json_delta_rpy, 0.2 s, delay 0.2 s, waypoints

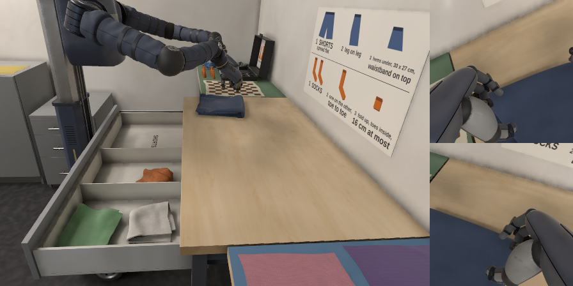R 611 0 265, -6 39 -92, 98 -14 -12, 31, tips 15 15 124, 15 79 126, 6 43 74, -10 40 66, -21 39 60. L 619 162 265, -15 -36 -92, -99 10 12, 32, tips 15 -14 125, 15 -79 125, 6 -44 74, -10 -40 66, -21 -39 60. Base. Camera 432 -1285 624, 8 89 -45, 100 -7 4

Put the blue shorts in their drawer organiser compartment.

{"right": {"position": {"x": 35.5, "y": 1.7, "z": -31.5}, "rotation": {"roll": -0.3, "pitch": -1.3, "yaw": -0.2}, "grip": 0.35, "thumb": {"thumb_x": -0.6, "thumb_y": -1.4, "thumb_z": 0.0}, "index": {"index_x": 0.1, "index_y": 1.6, "index_z": 0.1}, "middle": {"middle_x": 0.0, "middle_y": 0.0, "middle_z": 0.3}, "ring": {"ring_x": 0.0, "ring_y": 0.1, "ring_z": 0.4}, "little": {"little_x": 0.1, "little_y": 0.0, "little_z": 0.4}}, "left": {"position": {"x": 41.9, "y": -6.8, "z": -31.4}, "rotation": {"roll": -0.2, "pitch": -1.6, "yaw": -0.2}, "thumb": {"thumb_x": -0.2, "thumb_y": 0.8, "thumb_z": 0.0}, "index": {"index_x": -0.1, "index_y": -0.6, "index_z": 0.0}, "middle": {"middle_x": 0.0, "middle_y": -0.2, "middle_z": 0.1}, "ring": {"ring_x": 0.1, "ring_y": 0.3, "ring_z": 0.2}, "little": {"little_x": 0.2, "little_y": 0.2, "little_z": 0.0}}}
